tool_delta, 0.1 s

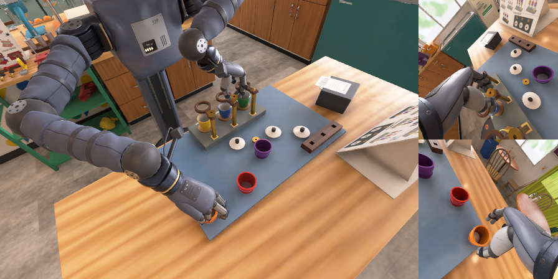R -61 496 175, 0 100 0, 93 0 -37, 71, tips 15 4 124, 24 90 126, 6 90 125, -10 41 66, -21 39 60. L 39 412 509, 1 100 0, -88 1 -47, 17, tips 15 -31 124, 24 -65 125, 6 -62 125, -10 -43 55, -22 -42 51. Base. Camera 589, -8 78 62, 99 10 0

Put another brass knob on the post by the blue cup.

R500500500500500500499t500500500i500500500m500500500r500500500l500500500 L500500503500500500485t501487496i499507498m500505498r500500500l500500500 B500500500
